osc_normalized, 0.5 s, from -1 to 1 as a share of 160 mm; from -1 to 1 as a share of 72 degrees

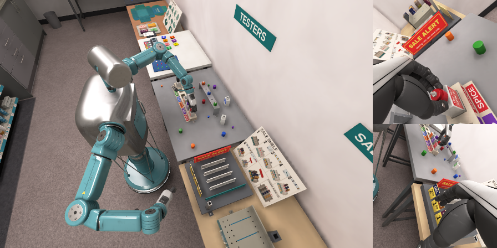R 280 -484 188, 0 0 -100, 51 86 0, 96, tips 15 -12 123, 21 106 124, 4 106 125. L 476 166 94, 0 1 -100, -38 93 0, 19, tips 16 -30 124, 24 -64 125, 7 -64 125. Base. Camera 380 -660 1114, 3 56 -83, 100 -9 -2

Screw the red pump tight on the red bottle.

[0.000, 0.000, 0.000, 0.000, 0.000, 0.000, -1.00, 0.000, 0.000, 0.000, 0.000, 0.000, 0.000, 0.000, 0.000, 0.000, -0.003, -0.003, 0.000, -0.001, 0.001, -0.380, 0.91, 0.000, 0.000, 0.000, 0.000, 0.000, 0.000, 0.000, 0.000, 0.000, 0.000, 0.000, 0.000]
